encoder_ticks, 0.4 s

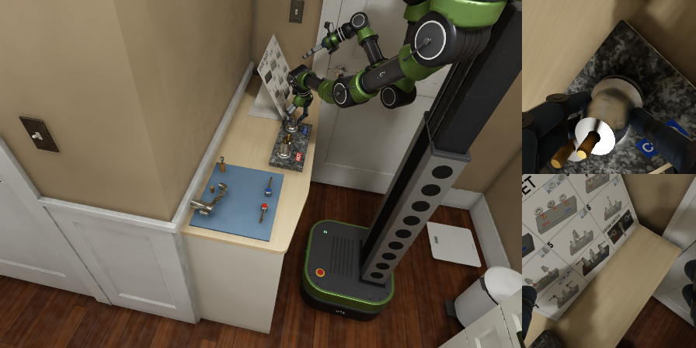R joints 51 -15 138 44 -88 82, 390 -467 317, 46 -45 -77, -71 -71 0, 126, tips 0 -75 146, 12 74 147, -12 74 147. L joints -52 36 41 23 -79 82, 441 -236 78, 25 17 -95, -78 -55 -30, 32, tips 0 25 145, 12 -23 146, -12 -24 147. Torso joints 813. Base. Camera 333 1028 988, 13 -69 -71, -97 -24 5
2628,1881,3618,2546,1044,2980,126,0,-75,146,12,74,147,-12,74,147,1461,2461,2515,2310,1150,2982,32,0,25,145,12,-23,146,-12,-24,147,813,0,0,2048

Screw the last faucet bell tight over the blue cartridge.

2627,1882,3617,2546,1045,2980,126,0,-75,146,12,74,147,-12,74,147,1464,2462,2511,2157,935,2327,17,0,11,141,12,-15,144,-12,-13,144,813,0,0,2048
